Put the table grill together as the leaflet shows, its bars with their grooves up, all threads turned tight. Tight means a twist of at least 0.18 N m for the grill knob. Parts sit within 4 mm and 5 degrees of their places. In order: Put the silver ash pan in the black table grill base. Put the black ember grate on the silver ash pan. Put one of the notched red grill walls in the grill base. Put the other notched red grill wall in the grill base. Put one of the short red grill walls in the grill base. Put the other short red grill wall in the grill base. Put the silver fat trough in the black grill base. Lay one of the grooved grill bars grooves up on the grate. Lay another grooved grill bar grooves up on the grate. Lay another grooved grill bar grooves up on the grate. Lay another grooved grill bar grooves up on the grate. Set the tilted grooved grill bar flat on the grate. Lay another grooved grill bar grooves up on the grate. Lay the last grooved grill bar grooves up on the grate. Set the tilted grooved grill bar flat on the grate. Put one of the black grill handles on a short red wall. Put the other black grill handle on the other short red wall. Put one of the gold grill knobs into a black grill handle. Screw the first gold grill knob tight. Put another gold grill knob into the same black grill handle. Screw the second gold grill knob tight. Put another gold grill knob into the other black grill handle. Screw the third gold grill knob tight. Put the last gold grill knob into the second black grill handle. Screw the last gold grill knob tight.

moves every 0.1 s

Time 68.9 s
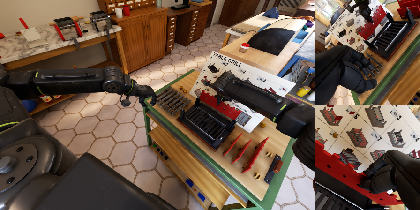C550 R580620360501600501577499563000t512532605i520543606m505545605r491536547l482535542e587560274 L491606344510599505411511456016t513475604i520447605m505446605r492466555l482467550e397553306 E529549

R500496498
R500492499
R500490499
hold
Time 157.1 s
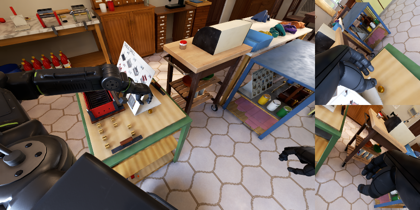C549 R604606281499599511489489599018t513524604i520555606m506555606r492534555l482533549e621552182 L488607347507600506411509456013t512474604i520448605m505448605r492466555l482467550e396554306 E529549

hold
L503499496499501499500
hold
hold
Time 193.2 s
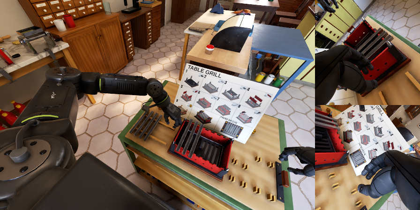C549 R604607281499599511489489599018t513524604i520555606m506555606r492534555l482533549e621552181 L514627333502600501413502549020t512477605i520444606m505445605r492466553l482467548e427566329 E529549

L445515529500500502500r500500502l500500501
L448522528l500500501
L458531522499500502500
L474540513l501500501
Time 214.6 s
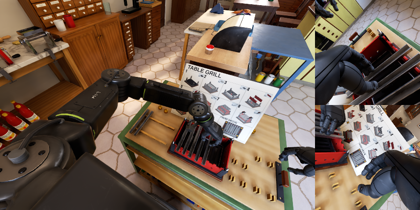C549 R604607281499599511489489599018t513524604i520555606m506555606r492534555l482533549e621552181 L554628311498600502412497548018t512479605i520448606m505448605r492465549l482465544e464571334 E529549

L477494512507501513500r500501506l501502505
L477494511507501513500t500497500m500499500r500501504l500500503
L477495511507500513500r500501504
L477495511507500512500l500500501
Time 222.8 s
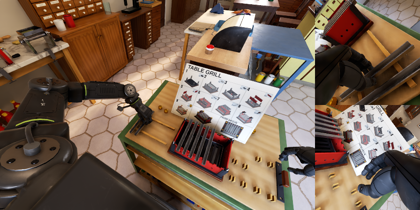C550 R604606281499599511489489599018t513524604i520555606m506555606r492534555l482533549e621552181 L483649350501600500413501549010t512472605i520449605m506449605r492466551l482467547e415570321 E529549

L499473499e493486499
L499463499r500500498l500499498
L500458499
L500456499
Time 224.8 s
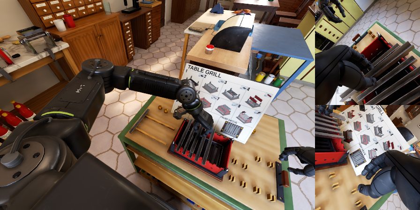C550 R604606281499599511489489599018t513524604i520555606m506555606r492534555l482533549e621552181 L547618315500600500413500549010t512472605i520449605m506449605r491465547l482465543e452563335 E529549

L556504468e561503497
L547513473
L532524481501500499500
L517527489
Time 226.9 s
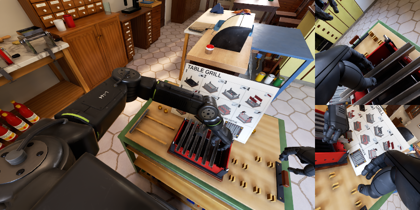C549 R604606281499599511489489599018t513524604i520555606m506555606r492534555l482533549e621552181 L563630306499600499413500549010t512472604i521450606m505449606r492464547l482465543e473569332 E529549

L499506499
L499506500
L499505500
L498505500
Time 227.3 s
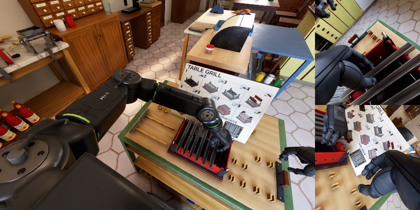C549 R604606281499599511489489599018t513524604i520555606m506555606r492534555l482533549e621552181 L563632306500600499413500549010t512472604i521450606m505449606r492464547l482465543e473571332 E529549

L498504499
L499503499
Lm500505497
L499500500
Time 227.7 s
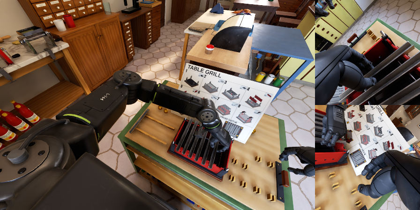C549 R604606281499599511489489599018t513524604i520555606m506555606r492534555l482533549e621552181 L563633306500600499413500549010t513472604i521450606m505450605r492464547l482465543e473571332 E529549

hold
hold
Lt500495499i499502499m500502499
Lt499500500i500501500m500500501
L499500499t500501500i500499500m500499500
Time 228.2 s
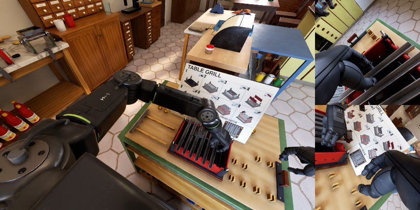C549 R604606281499599511489489599018t513524604i520555606m506555606r492534555l482533549e621552181 L563633306500600499413500549011t512473605i521449606m506449605r492464547l482465543e473572332 E529549

Lt500502500i500498500m500498500
Lt500502500i500497500
Lt500502500m500498500
Lm500499500
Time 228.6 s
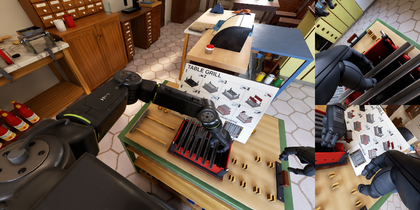C549 R604606281499599511489489599018t513524604i520555606m506555606r492534555l482533549e621552181 L563633306500600499413500549015t512474604i521446606m506447605r492464547l482465543e473572332 E529549

Lt500503500
hold
L499499500
L499497500t500504500
L498494500
L496484501
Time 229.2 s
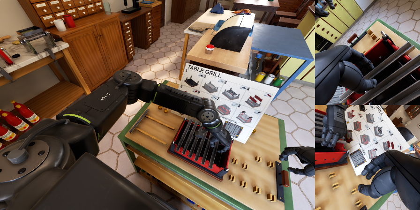C549 R604606281499599511489489599018t513524604i520555606m506555606r492534555l482533549e621552181 L564632306499600499413500549017t512476604i521446606m506447605r492464547l482465543e473571332 E529549

L491471503e492482506
L479467510
L462476519t500499501i500499500r500502502l500501503
L448489527t500498500i499500499r500502503
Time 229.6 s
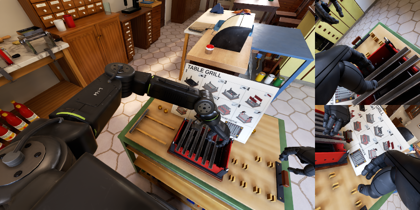C549 R604606281499599511489489599018t513524604i520555606m506555606r492534555l482533549e620552181 L557623309500600499413500549019t512478604i521446606m506447605r492464547l482465543e466565335 E529549

L440500532r500502506l500501505
L438504533t500498500l500501503e441498498
L438506533r500501503l500500502
L438506532r500500502l500500501
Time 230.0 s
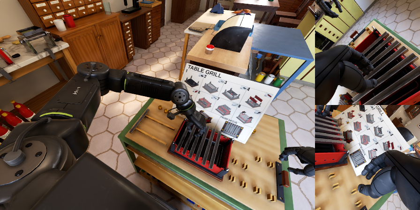C550 R604606281499599511489489599018t513524604i520555606m506555606r492534555l482533549e621552181 L537624321500600499413501549016t512475604i520446605m506447605r492466553l482467548e445565334 E529549

L438507532r500500502l500500501
L437507533
L437507533l501500501e454496483
L437507533501500501500r500500501e460494483
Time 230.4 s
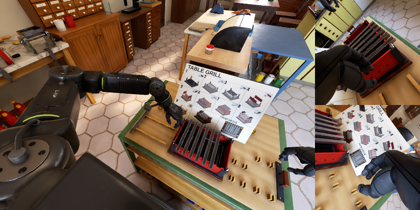C549 R604606281499599511489489599018t513524604i520555606m506555606r492534555l482533549e621552181 L515626332500600499413501549016t512475605i520446605m506447605r492466555l482467549e427565329 E529549

L438507533e463494482
L438507533e467496482
L438507533l500501501e472496483
L440510532
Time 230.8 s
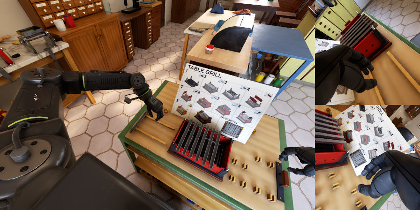C549 R604606281499599511489489599018t513524604i520555606m506555606r492534555l482533549e621552181 L494628344500600500413500549016t512475605i520446605m506447605r492466556l482467549e414563322 E529549

L442516530
L453526525
L470538516
L485537507
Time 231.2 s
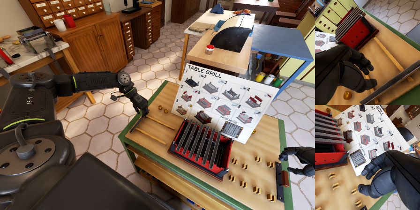C549 R604607281499599511489489599018t513524604i520555606m506555606r492534555l482533549e621552181 L477637353500600499413500549016t512475605i520446605m506447605r492466556l482467550e411564319 E529549

L495525501
L499509499501500500500
hold
hold
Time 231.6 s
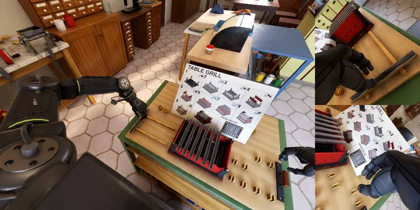C550 R604607281499599511489489599018t513524604i520555606m506555606r492534555l482533549e621552181 L476643354500600500413500549016t512475605i520446605m506447605r492466556l482467550e411567319 E529549

L499500499
L499503499t500502500i500498500m500498500
L500509498
L500513498i500499500
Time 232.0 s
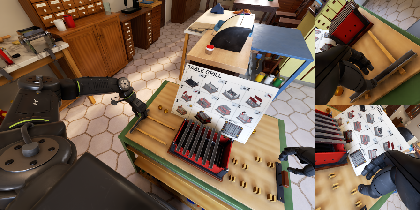C549 R604607281499599511489489599018t513524604i520555606m506555606r492534555l482533549e621552181 L476644354500600500413500549019t512476605i520445605m506445605r492466556l482467550e412567319 E529549

L500515498501500500500
L500513499
L500511499
L500508499
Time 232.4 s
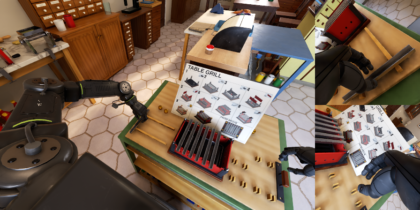C549 R604607281499599511489489599018t513524604i520555606m506555606r492534555l482533549e621552181 L476649353500600500413500549020t512477605i520445605m506445605r492466556l482467550e413570320 E529549

L500505499
L499503499
hold
hold
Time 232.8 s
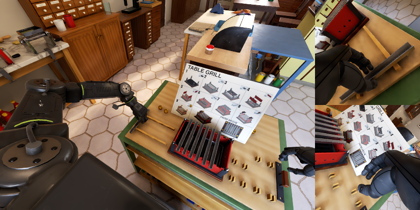C549 R604607281499599511489489599018t513524604i520555606m506555606r492534555l482533549e621552181 L476651353500600501413500549020t512477605i520445605m506445605r492466556l482467550e413570320 E529549

hold
hold
hold
L500499499
L501499499
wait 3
Lt500496500i500502500m500503500
Lt500494500i500504500m500505500
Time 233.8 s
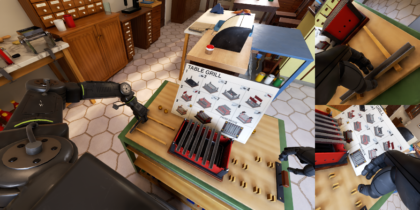C549 R604607281499599511489489599018t513524604i520555606m506555606r492534555l482533549e621552181 L476651353500600501413500549019t512477605i520445605m506445605r492466556l482467550e414570320 E529549

Li500504500
Lt500501500i500504500m500505500
Li500504500m500501500
Li500505500
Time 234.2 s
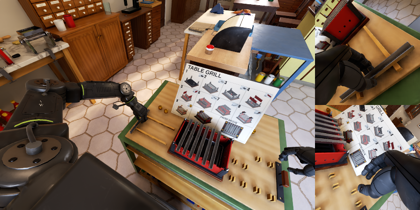C549 R604607281499599511489489599018t513524604i520555606m506555606r492534555l482533549e621552181 L476651353500600501413500549013t512475605i520450605m506450606r492466556l482467550e414570320 E529549

Li500505500
Lt501495499i500501499m500503499
Lt501489497i499502498m499505498r500500498l500499498
Lt501488497i499502498m499505498l501500498
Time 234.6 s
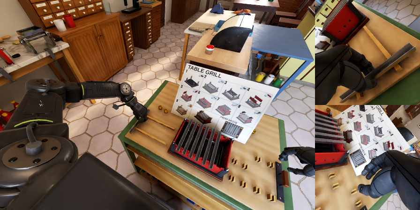C549 R604607281499599511489489599018t513524604i520555606m506555606r492534555l482533549e621552181 L476651353500600501413500549011t512475605i520451605m506451605r492466555l482467550e414570320 E529549

Lr500500497l501500498
L500498499t501491498i499504499l501500498
L500497499r500500498
L500493499i499505499r500500498l500500498e500494502
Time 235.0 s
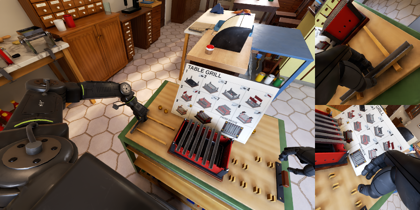C550 R604607281499599511489489599018t513524604i520555606m506555606r492534555l482533549e621552181 L476651353500600501413500549010t513473605i520450605m505451605r492467553l483467547e414570320 E529549

L499489499
L499478499r500500498l500500498
L500467499
L500459499t500491497r500500498l500499498
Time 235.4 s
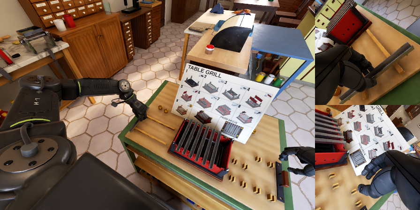C550 R604606281499599511489489599018t513524604i520555606m506555606r492534555l482533549e621552181 L476644353500600501413499548010t513474605i520451605m505451605r492467550l482467545e411566319 E529549

L500455499
L500454499
L503455498r500499499l500499499
L514459492
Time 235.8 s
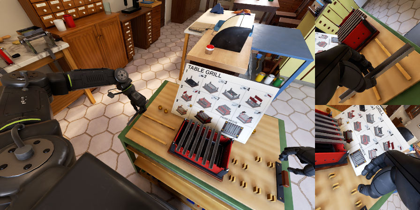C549 R604606281499599511489489599018t513524604i520555606m506555606r492534555l482533549e621552181 L476628353500600501412499548010t512474604i520451605m505451605r492467549l482466544e407561317 E529549

L528465484
L543478475
L553489470m500505498r499499499e519500515
L558496467e526501519
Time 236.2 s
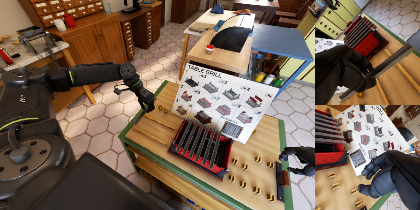C549 R604606281499599511489489599018t513524604i520555606m506555606r492534555l482533549e621552181 L489619346499600501413499548010t512474604i520451605m505451605r492466548l482465543e410560320 E529549

L559498466
L559499466
L560499466
L560499465
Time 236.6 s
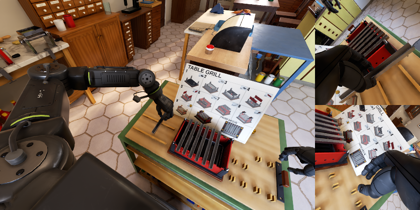C550 R604606281499599511489489599018t513524604i520555606m506555606r492534555l482533549e621552181 L510619335499600501413499549010t512474604i520451605m505451605r491465548l482465543e422561327 E529549

L560499465e548504519
L560499465e551503517
L559499466e554503514
L559499466e558503511
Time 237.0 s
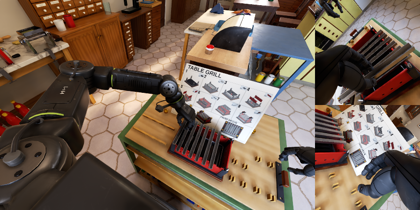C550 R604607281499599511489489599018t513524604i520555606m506555606r492534555l482533549e621552181 L532619323499600501413499549010t512474604i520451605m505451605r491465548l482465543e440563333 E529549

L559499466e560503507
L560500466e562502503
L560499466e564503498
L558502467e561503494
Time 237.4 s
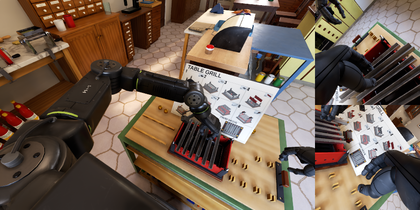C550 R604607281499599511489489599018t513524604i520555606m506555606r492534555l482533549e621552181 L553619311499600500413499549010t512474604i520451605m505451605r491465548l482465543e461564335 E529549

L553507469e556506490
L540519477e545512488
L525528485
L511524493
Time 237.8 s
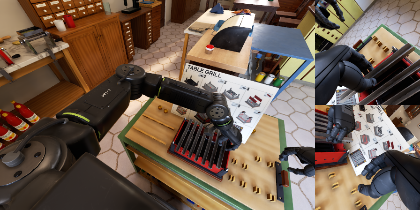C549 R604607281499599511489489599018t513524604i520555606m506555606r492534555l482533549e620552181 L568624303499600500413499549010t512474604i520451605m505451605r491465548l482465543e478567332 E529549

hold
hold
L499501500
hold
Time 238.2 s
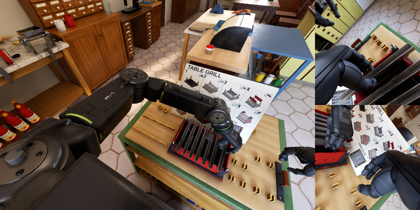C549 R604607281499599511489489599018t513524604i520555606m506555606r492534555l482533549e621552181 L570628302500600500413500549010t512474604i520451605m505451605r491465548l482465543e479569331 E529549

L499500500500500499500
L498499500499500497500t500492498r500499499
L498500501497499494500
L497500502495498492500
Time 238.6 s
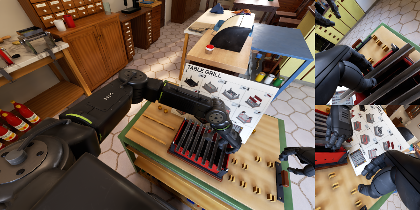C549 R604607281499599511489489599018t513524604i520555606m506555606r492534555l482533549e621552181 L570628302503600499412503548010t512474604i520451605m505451605r491464547l482465543e478570331 E529549

L497501502495498492500
L498501501
L499502500
hold
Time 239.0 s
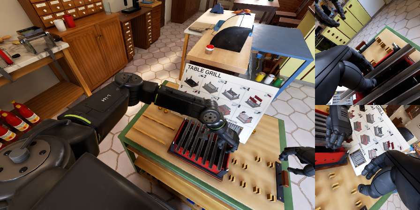C549 R604607281499599511489489599018t513524604i520555606m506555606r492534555l482533549e621552181 L570629303510599495412511546010t512474604i520451605m505451605r491464547l482465543e475573331 E529549

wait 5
L498499500
hold
hold
hold
L498499499499500500500
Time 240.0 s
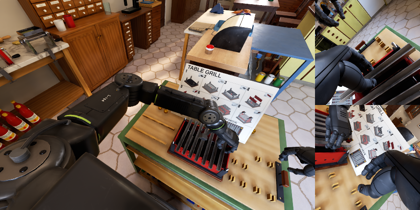C549 R604607281499599511489489599018t513524604i520555606m506555606r492534555l482533549e621552181 L569629303510599495412511546010t512474604i520451605m505451605r491464547l482465543e474573331 E529549

L498499498499499500500
L498502499
L498504499
L499506500
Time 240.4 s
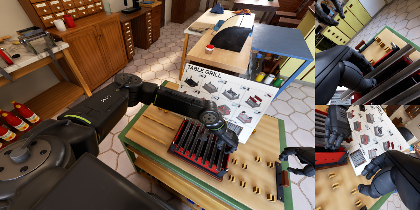C549 R604607281499599511489489599018t513524604i520555606m506555606r492534555l482533549e621552181 L569630303510599494412511546010t512474604i520451605m505451605r491464547l482465543e474574331 E529549

L499506499
L499505499
L499505499
L499504499
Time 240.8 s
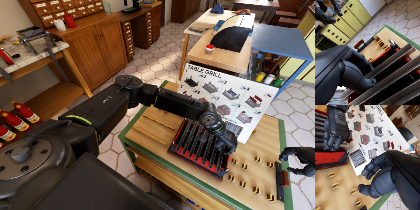C549 R604607281499599511489489599018t513524604i520555606m506555606r492534555l482533549e621552181 L569632303510599494412511546010t512474604i520451605m505451605r491464547l482465543e474575330 E529549

L498503499
L498501500
hold
hold
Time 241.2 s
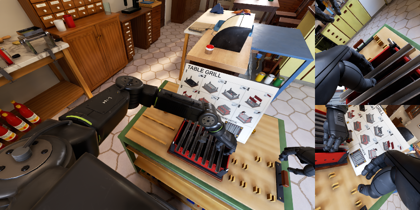C549 R604607281499599511489489599018t513524604i520555606m506555606r492534555l482533549e621552181 L569633303510599494412511546010t512473604i520451605m505451605r491464547l482465543e474576330 E529549

Lt500494498i500503499m500504498
L499500500t500498500i500501500m500501500
Lt500501500i500499500m500499500
Lt500502500m500499500
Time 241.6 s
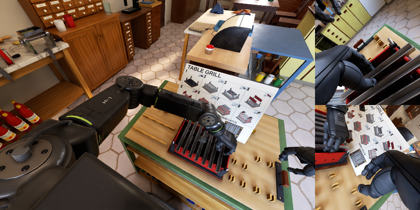C549 R604607281499599511489489599018t513524604i520555606m506555606r492534555l482533549e621552182 L569633303510599494412511546011t512474605i520450606m505450605r491464547l482465543e474576330 E529549

Lt500503500i500498500m500498500
Lm500497500
Lt500504500
Lt499504500
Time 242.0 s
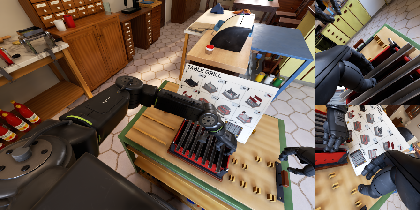C549 R604607281499599511489489599018t513524604i520555606m506555606r492534555l482533549e621552181 L570633303510599494412511546012t512474604i520448606m505450605r491464547l482465543e474576330 E529549

L499500499t499505500m500497500
Lt499506501
L499499499t499506501m500496501
L499497500t499506501
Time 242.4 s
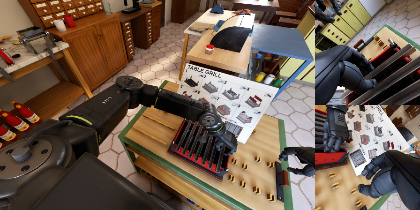C549 R604607281499599511489489599018t513524604i520555606m506555606r492534555l482533549e621552182 L570633303510599494412511546014t512475604i520448606m505448605r491464547l482465543e474576330 E529549

L498494500t499506501
Lt499506501
Lm500501500
hold
